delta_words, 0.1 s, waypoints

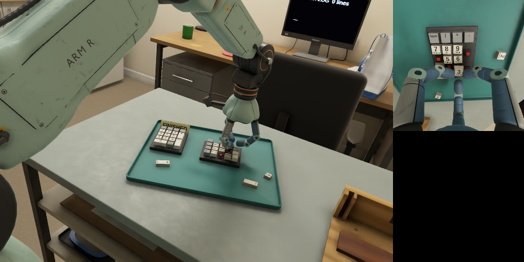R 155 427 678, 0 100 0, 67 0 74, 15, tips 0 -16 133, 14 9 134, -11 7 131. Base. Camera 468, 6 50 86, 99 -12 0

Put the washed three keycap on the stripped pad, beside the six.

R right 1 down 9 tipaway 2 ccw 4 tipright 1 close 14t500503499i498497497m500500500 B500500501
